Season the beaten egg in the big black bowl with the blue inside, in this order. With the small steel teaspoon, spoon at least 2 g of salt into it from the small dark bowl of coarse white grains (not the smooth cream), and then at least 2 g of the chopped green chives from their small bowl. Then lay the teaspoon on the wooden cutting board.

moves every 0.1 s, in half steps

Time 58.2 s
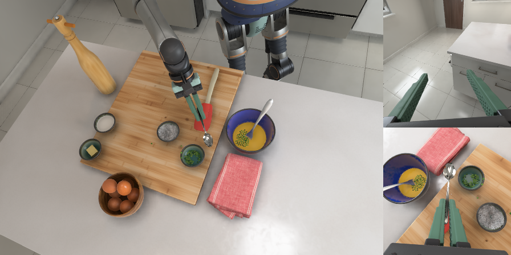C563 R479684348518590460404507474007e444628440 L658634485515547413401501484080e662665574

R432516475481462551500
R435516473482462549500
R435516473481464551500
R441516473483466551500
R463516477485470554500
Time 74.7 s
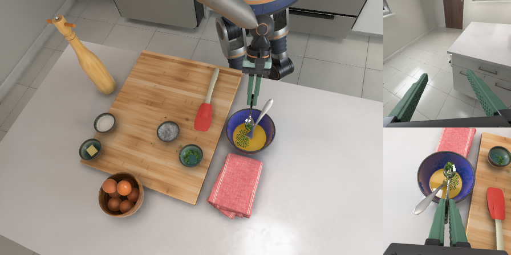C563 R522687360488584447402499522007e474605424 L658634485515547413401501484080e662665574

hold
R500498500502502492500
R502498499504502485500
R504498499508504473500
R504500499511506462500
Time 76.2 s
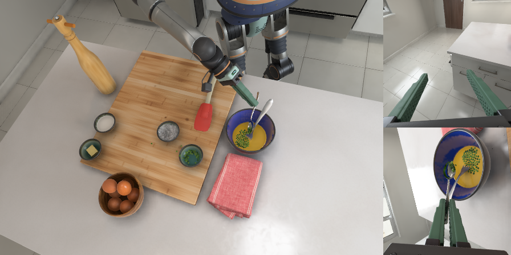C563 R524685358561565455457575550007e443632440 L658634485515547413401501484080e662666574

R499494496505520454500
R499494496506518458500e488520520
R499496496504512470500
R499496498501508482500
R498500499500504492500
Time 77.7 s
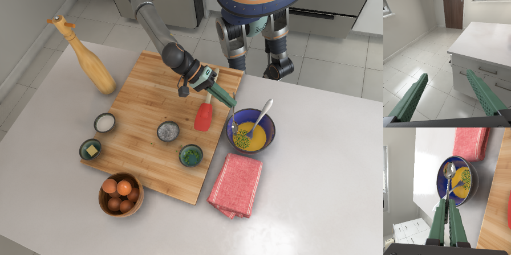C563 R505679356566565463435574516007e439636445 L658634485515547413401501484080e662666574

R430514482473460544500
R429514480473460544500
R427514477473458544500
R428516476473458544500
R430514474473460544500
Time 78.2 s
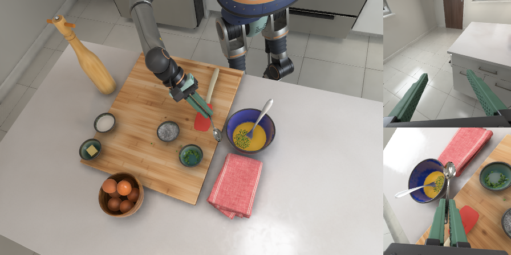C563 R485683351549581467413540471007e443631440 L658634485515547413401501484080e662666574

R429514472473460544500
R430514470473460544500
R432514468473460544500
R435514467473460544500
R437512466473460544500
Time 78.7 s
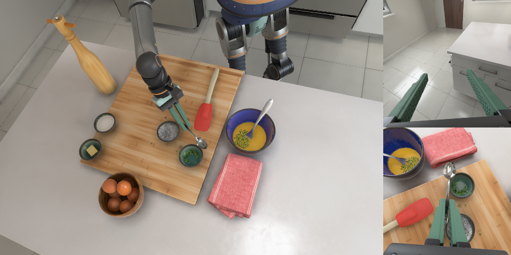C563 R466687343526588461425493434007e445628437 L658634485515547413401501484080e662665574

R439510466471460544500
R443508467471460544500
R447508466473460544500
R466512474470466548500e485518517
R488516482466474548500e475526528
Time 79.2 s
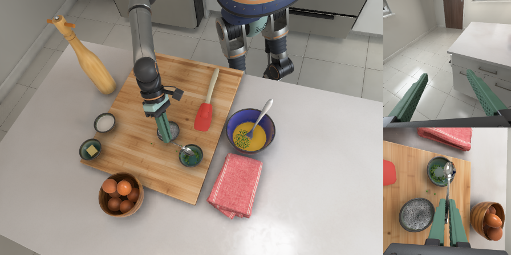C563 R452690335505583445465450421007e444631439 L659634485515547413401501484080e662666574

R507516490465480544500e475528530
R516514494468482539500
R513512497475488528500
R509506498485492517500
R504504501493496509500
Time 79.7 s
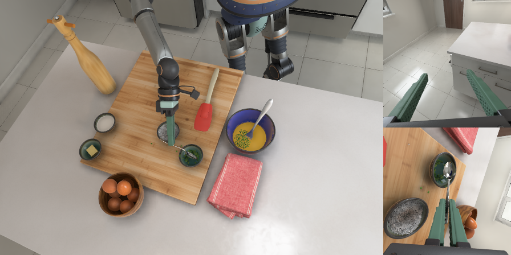C563 R455693333491567426496426433007e440636444 L658634485515547413401501484080e662665574

hold
R498500499
hold
R500498500499500502500
R498496499498498508500
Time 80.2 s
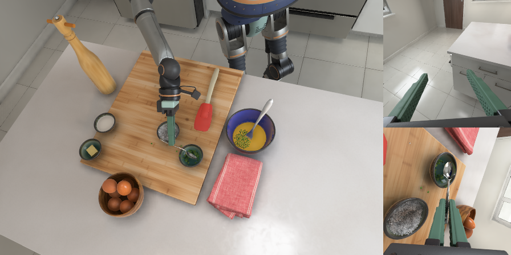C563 R455693333490566426497425434007e440636444 L658634485515547413401501484080e662665574

R494494498498496514500
R490492499499492527500
R488490497500490535500
R492498498501492527500
R496510499500496515500
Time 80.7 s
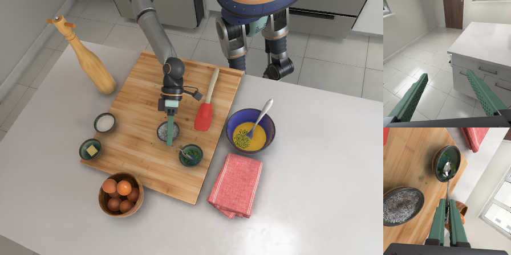C563 R453692333480562424519427435007e441635443 L659634485515547413401501484080e662665574

R502516509502502499500
R507516519506510485500
R509514521511514474500
R510512517516516471500
R509510513520516472500
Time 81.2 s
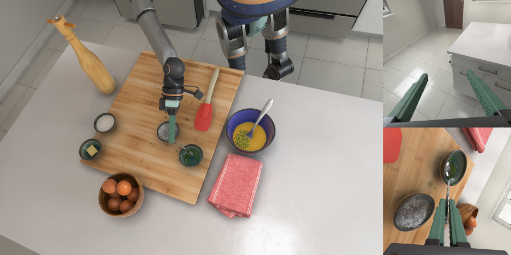C563 R454696337484571431502430428007e440635443 L658634485515547413401501484080e662665574

R507508510522516475500
R506506508524516475500
R502504507527516478500
R501504504527516478500
R503504505525516476500
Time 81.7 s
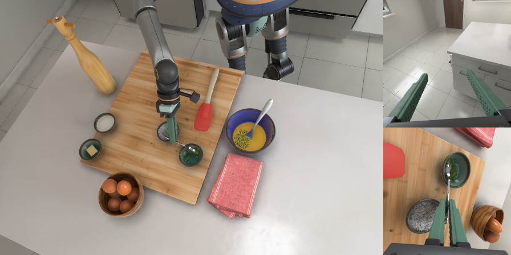C563 R455697338492587451476450417007e446629436 L658634485515547413401501484080e662665574

R505504505524518475500
R505504505523520477500
R507502506521522479500e533486470
R509502507518524480500
R510500509516528482500
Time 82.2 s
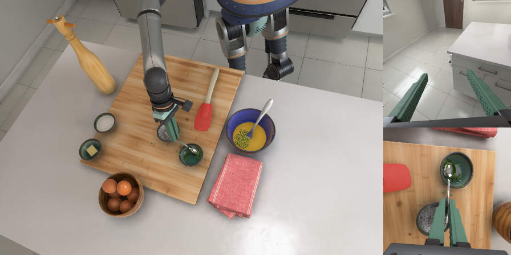C563 R457698340504595469451474416007e454626429 L659634485515547413401501484080e662666574

R511502511516530482500
R514500510513530483500e516494488
R514500508513530483500e518494488
R512502508514530481500
R510506507512528479500
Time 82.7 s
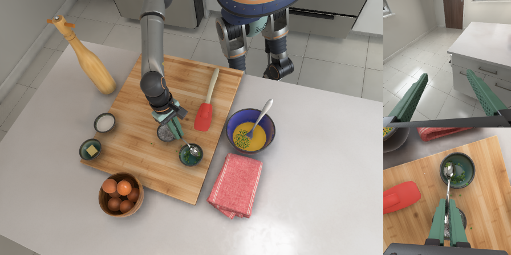C563 R461698342513597478427495432007e459626425 L659634485515547413401501484080e662666574

R509504505511526476500
R507500504507524475500
R499498502499516475500
R490494499486506475500
R487490496476500481500
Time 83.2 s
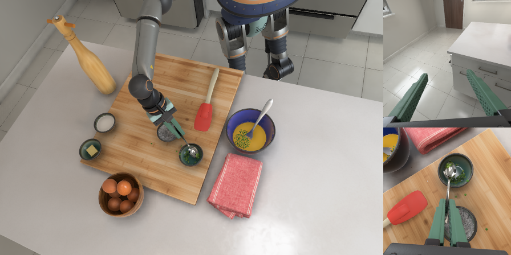C563 R461698343532592476418514445007e455630427 L659634485515547413401501484080e662665574

R493482496471502486500
R517472505477508493500
R544462514486516498500
R562454522493522502500
R572456526499524504500e474514534
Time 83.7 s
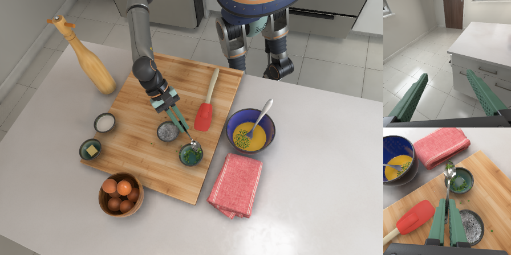C563 R468690345532584457413509452007e442631442 L658634485515547413401501484080e662665574

R581466529501526504500
R589478531501530504500
R595490533501530504500
R597498532503530505500
R599502532503530505500
